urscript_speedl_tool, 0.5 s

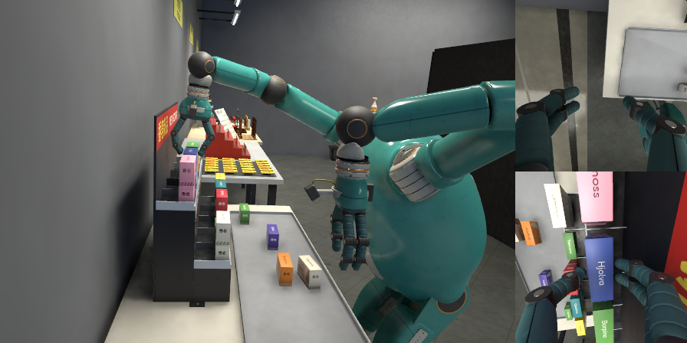R -177 200 1144, -9 100 -1, -99 -9 -10, 41, tips 0 -30 146, 12 28 147, -12 28 147. L 178 301 711, 0 100 0, -11 0 99, 62, tips 0 40 145, 12 -39 146, -12 -39 146. Base. Camera 1293, 1 21 98, 100 -6 0

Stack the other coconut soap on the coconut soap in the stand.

speedl(in_tool([0.014, -0.079, -0.077, 0.03, 0.04, -0.49]), a=5) # right
rq_move(130) # right
set_thumb([0.000, -0.009, 0.000]) # right
set_index([0.000, 0.009, 0.000]) # right
set_middle([0.000, 0.009, 0.000]) # right
speedl(in_tool([0.000, 0.000, 0.000, 0.00, 0.00, 0.00]), a=5) # left
rq_move(130) # left
set_thumb([0.000, 0.000, 0.000]) # left
set_index([0.000, 0.000, 0.000]) # left
set_middle([0.000, 0.000, 0.000]) # left
set_base([0.000, 0.000, 0.000])
